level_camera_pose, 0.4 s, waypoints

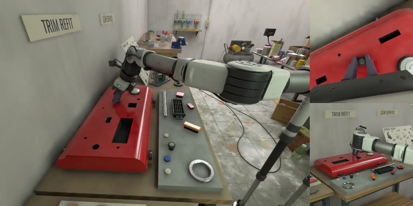R -162 339 601, -45 89 12, 26 0 97, 23. Base. Camera 1275, 1 51 86, 100 -3 0
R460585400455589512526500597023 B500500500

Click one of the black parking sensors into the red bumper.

R460585400455589512526500597037
